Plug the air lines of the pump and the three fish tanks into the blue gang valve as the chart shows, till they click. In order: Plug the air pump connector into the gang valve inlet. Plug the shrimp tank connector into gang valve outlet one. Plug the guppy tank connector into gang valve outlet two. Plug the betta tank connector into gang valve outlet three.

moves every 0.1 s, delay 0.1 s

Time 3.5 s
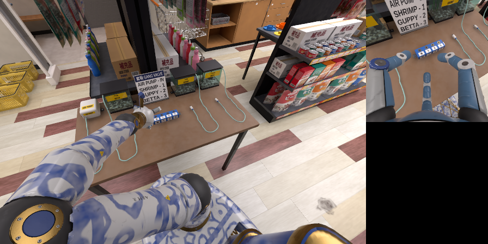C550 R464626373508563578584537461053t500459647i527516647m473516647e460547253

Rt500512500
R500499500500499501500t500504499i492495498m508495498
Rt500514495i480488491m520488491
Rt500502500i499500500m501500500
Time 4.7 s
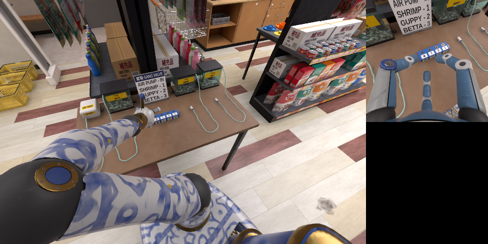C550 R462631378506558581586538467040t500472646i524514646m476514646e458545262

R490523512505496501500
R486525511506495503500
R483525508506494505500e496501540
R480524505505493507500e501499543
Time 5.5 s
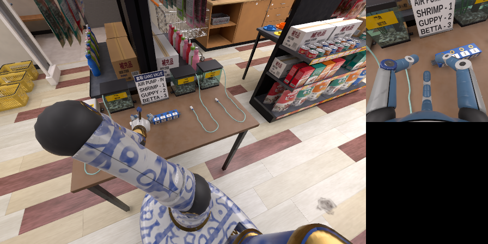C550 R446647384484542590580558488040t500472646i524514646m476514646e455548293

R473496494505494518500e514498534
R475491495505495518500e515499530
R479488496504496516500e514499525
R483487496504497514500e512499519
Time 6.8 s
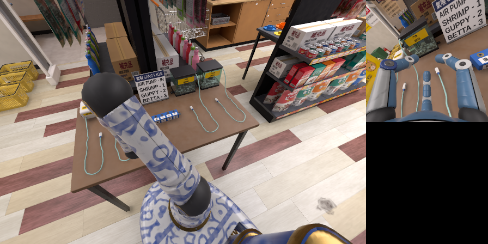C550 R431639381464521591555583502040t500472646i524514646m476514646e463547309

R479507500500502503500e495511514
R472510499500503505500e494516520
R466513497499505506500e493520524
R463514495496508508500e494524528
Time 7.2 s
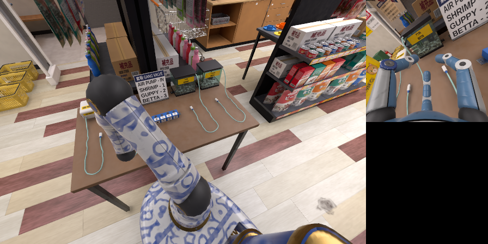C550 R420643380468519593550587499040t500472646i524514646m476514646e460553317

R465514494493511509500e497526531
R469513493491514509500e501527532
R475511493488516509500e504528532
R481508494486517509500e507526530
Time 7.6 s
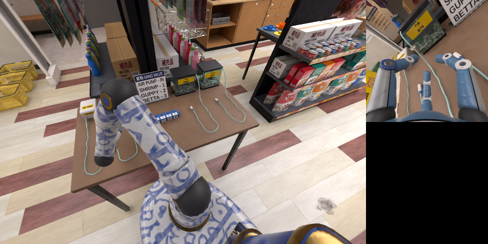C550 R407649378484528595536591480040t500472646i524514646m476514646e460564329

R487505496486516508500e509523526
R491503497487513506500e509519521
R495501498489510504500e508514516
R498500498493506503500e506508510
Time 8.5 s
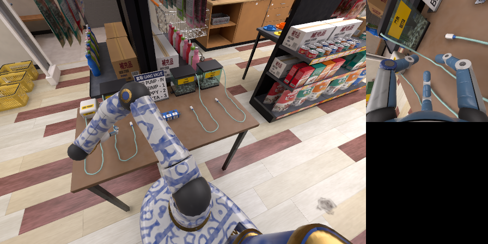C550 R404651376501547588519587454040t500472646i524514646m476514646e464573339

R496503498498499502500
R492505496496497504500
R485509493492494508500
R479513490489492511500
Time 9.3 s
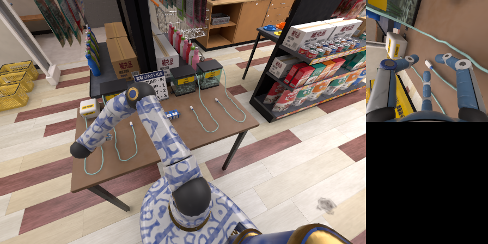C550 R390660370476562575510578439040t500472646i524514646m476514646e469577344

R493505496495497504500
hold
R499500500
hold
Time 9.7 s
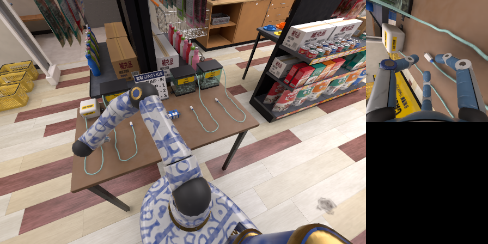C550 R388662369472564571509576436040t500472646i524514646m476514646e470577345

R500500500
hold
R500500500t500501500i499500500m501500500
R497502505i499499500m501499500
R492505510t500505499i493496498m507496498
R489508513500501499500t500503500i497498500m503499500e494513503
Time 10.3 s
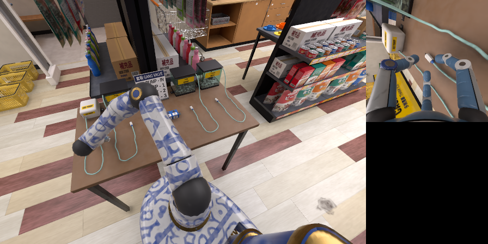C550 R387663371472564571509576436036t500474646i523513646m477513646e469579345

R488510514t500504499i495497498m505497498
R492511510t500499501i501501501m499501501
R496511505501500500500t500502499i497499499m503498499
R499511501t500499501i502501502m498501502
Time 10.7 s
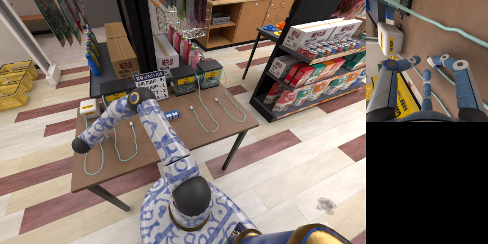C550 R383667376474564572509576436031t500476646i520511646m480511646e466584346

R499511500t500500501i501500501m499500501
R500508500t500503501i498499501m502499501
R501505501t500505500i497500501m504498500
R500504501t500506500i497502502m504498500
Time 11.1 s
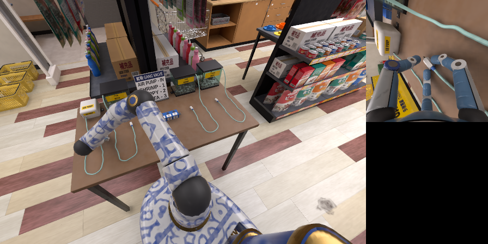C550 R383670376473564572509576436024t500479647i517506645m482510647e465586346

R500504501t500505500i497502502m504498500
Rt500505500i497502501m504498500
R500504501t500505500i496502501m504499500
Rt500505500i496502501m505499500
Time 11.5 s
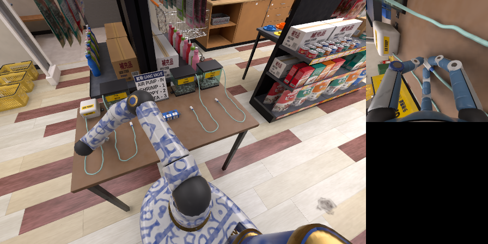C550 R383671376473564572509576436013t500485647i513503645m485506646e465587346

Ri501505502m500502501
R500503501t500505497i495502498m507499497
Rt500510494i488498493m514495492
R500501500t500515491i482494489m520491488
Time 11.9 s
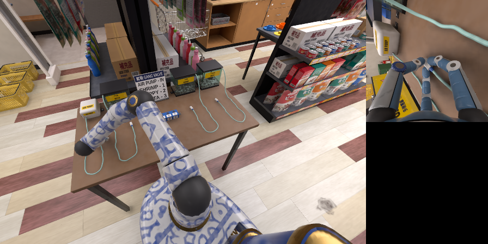C550 R383671376473564572509577436010t500487646i511502644m486505646e465587346

R500497500
R500491500t500512493i483495491
R500486500t500511494
R500484500
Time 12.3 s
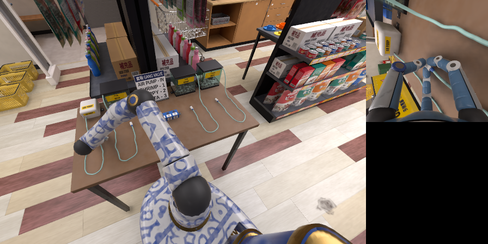C550 R383668376473564572509576436008t500489645i511502644m487506646e466585346

R500485500
R500490500
R500495500
hold
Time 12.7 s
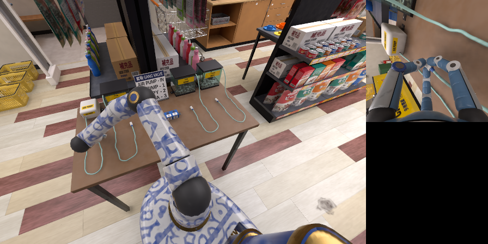C550 R383664376473564572509576436008t500489645i511502644m487506646e467582346

hold
R503492501498501500500
R508485503495503501500
R521481508488507504500i482496490
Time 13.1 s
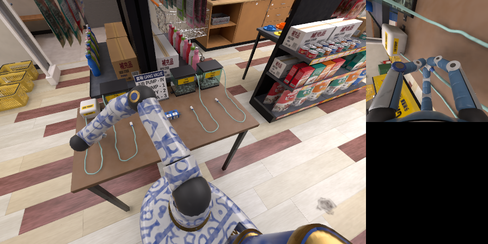C550 R385661376474566571507574433008t500489645i511502644m487506646e469580346

R533481513481511506500e544485514
R542481516476514507500
R544482517473515508500
R544483518472516508500t500508496m519490488
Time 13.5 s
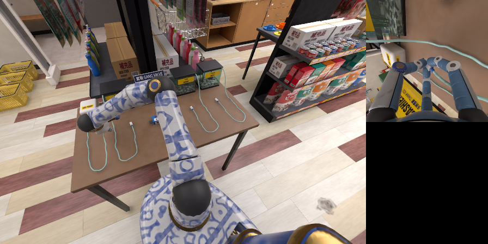C550 R401655381478583552487550414007t500491644i511502644m487506646e489573351

R545484519472516508500i482496490e557504511
R545486520473515508500m520490488e555512510
R546488522473515508500e552517508
R546491523472515508500e547522507
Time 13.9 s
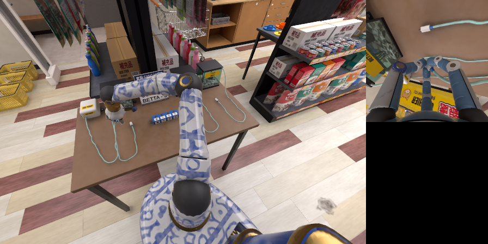C550 R419650387476594523462513408007t500491644i511502644m487507646e512576355

R547494523472516508500e543527506
R547497524472516508500t500507496i481497489
R546500525473515508500
R546503526473515508500
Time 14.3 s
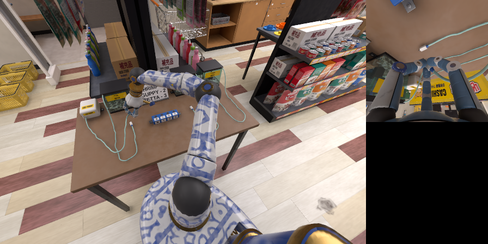C550 R439648395465593492444473422007t500491644i511502644m487507646e528587356

R546504526473515508500
R545505525474514507500t500506497
R541506522476513506500i480497489
R532508517481510505500m520490487
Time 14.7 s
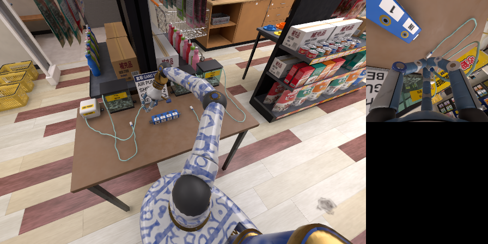C550 R457649404451581469435442451007t500491644i510502644m487507646e534599357

R521509512487507504500
R511511506493504502500i480498489m520491487
R504512502497502500500
R501508500
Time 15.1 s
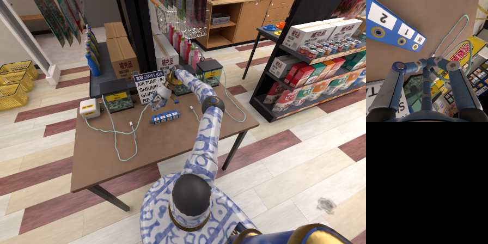C550 R462653407445575463434434464007t500491644i510503644m487507646e533605358

R500504500
Rm521491487
Rt500505498
hold
hold
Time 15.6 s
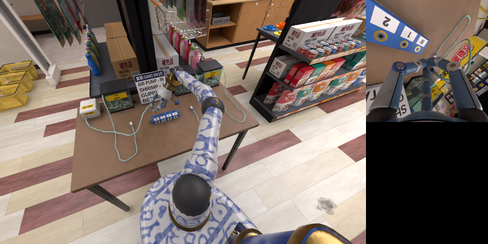C550 R462654407445575463434434464007t500491645i510503644m487507646e533606358

hold
Ri479498489
hold
hold
hold
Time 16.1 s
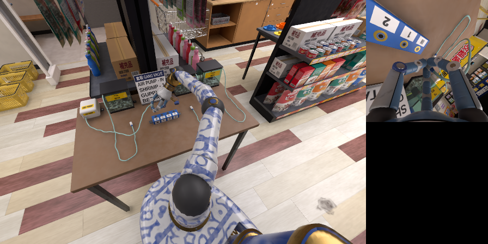C550 R462654407445575463434434464007t500491645i510503644m487507646e533606358

hold
hold
Rt500504498i479498488m522491486
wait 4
Ri478499488
hold
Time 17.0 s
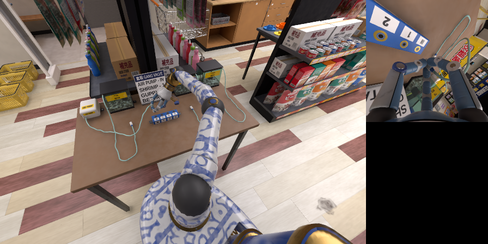C550 R462654407445575463434434464007t500491645i510503644m487507646e533606358

R501504498501500498500i479499488
R501508496502500496500
R502511496503500495500
R502511496503500495500t500503499e505502499
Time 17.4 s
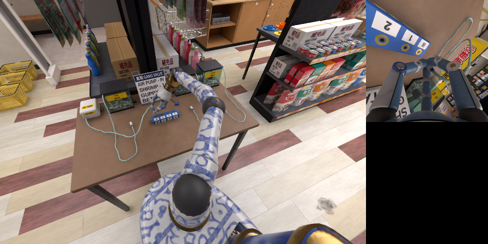C550 R463658406449578465431438462007t500491645i510503644m487507646e535605358

R501507497501500496500e502501499
R500503499
hold
hold
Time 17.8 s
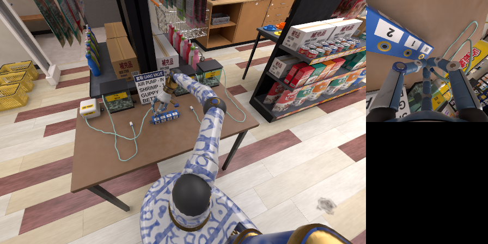C550 R463660405452580465429441462007t500491645i510503644m487507646e535605358

Rm523491485
hold
hold
hold
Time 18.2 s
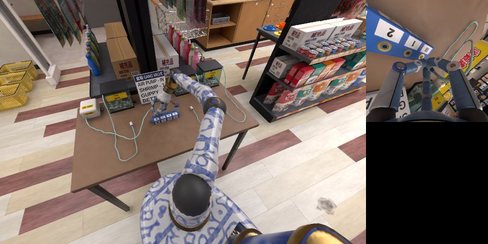C550 R463660405452580465429441462007t500491645i510503644m487507646e535605358

hold
Rm523492485
hold
hold
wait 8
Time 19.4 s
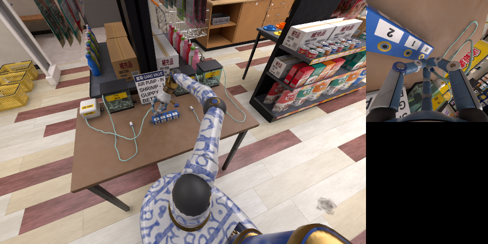C550 R463660405452580465429441462007t500491645i510503644m487507646e535605358

hold
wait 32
R500502499501500500500
R500503499
R500504500
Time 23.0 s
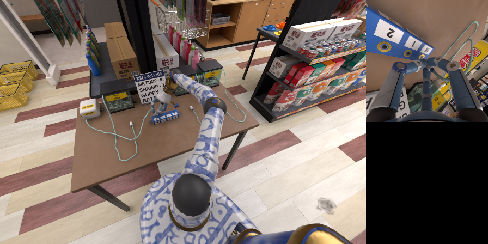C550 R463661405452581466429441461007t500491645i510503644m487507646e535606358

R500504500
R500504500
R500505500
R499506500
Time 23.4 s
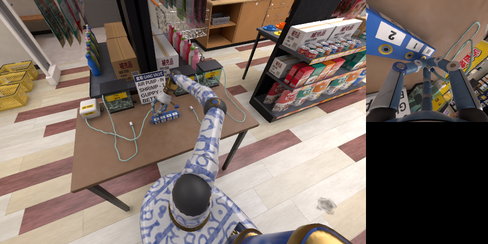C550 R463662405452581466429441461007t500491645i510503644m487508645e535606358

R499507500
R498508500
R498508500
R497509500
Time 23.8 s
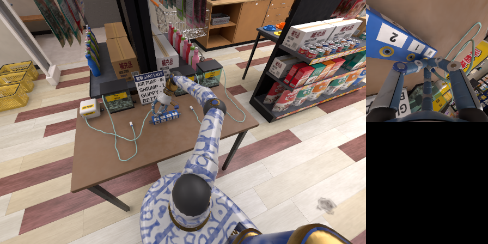C550 R463663406452581466429441461007t500492644i510504644m487509645e535607358

R497510499
R497509499
hold
hold
Rt500501500i490498495m512494494
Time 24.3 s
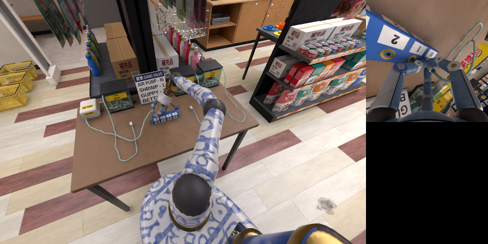C550 R463665406451581466429441461007t500493644i510505644m487509645e535608358

Rt500499500i499500500m501500500
Ri501500500m499500500
Rt500497500i501501500m499500500
Rt500495502i501501500m499500500
Rt500494502i502502500m498501499
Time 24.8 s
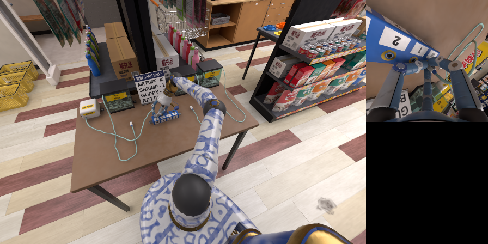C550 R464665406452581466429441461009t500494642i512505644m485510646e535608358

Rt500493503
Rt500492504i501502500m499501500
R496498499503499496500t500491505i500501500m501500500
R495491497509499489500t500490505i499500500m502499500
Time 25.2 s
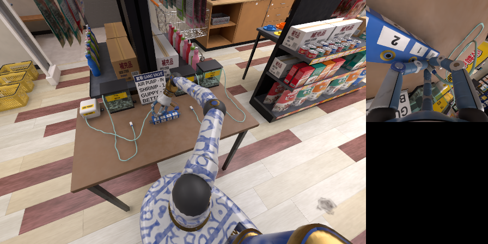C550 R463665406452581466429442461012t500493641i514507644m483511645e535607358

R494488496513499484500t500491505m503498500
R493491496514499482500t500494503
R493496497512499485500t500497501i504504502m501498501
R495498498508499490500t500499500m501498501
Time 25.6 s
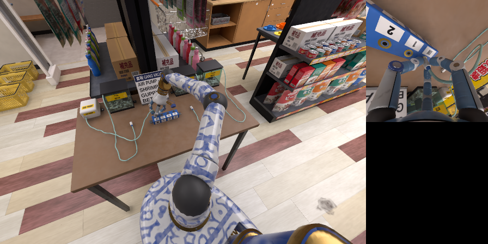C550 R462662405473594481419467452018t500482647i513507644m486510645e532593357

Rt500502499i504503502m502498501
R499500500501500499500t500502499m503498500
R500500500m504497500
R501499500m504497500
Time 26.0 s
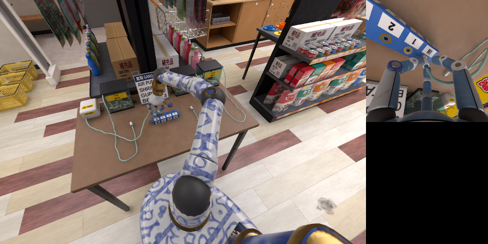C550 R461662405479597486417474450020t500481647i518510646m488507646e531591356

R501499501m504497500
R502500501t500504499i497498499m503498498
Rt500508497i491495496m508495494
Rt500507497i492496497m507495495
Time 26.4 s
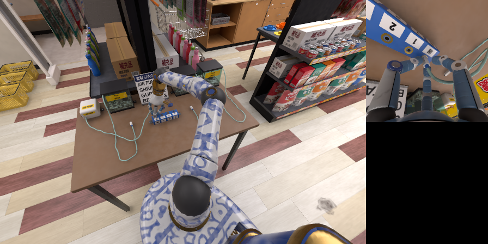C550 R462662405478597486417474450016t500482647i516509646m490507647e531591356

Rm508494495
Rt500506498i496498499m508492495
Rt500507497i495497497m510491493
Rt500509496i493496496m512490492
hold
R500501500t500510495i492495495m514489491
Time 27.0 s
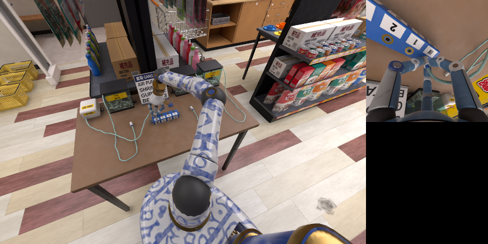C550 R462662405479597486417474450011t500484646i511507644m491507646e531591356

R500502501t500511495i491495495
R500504501
R500506500t500512494i489494494m515487489
R500506500t500513493i487493492m517486487
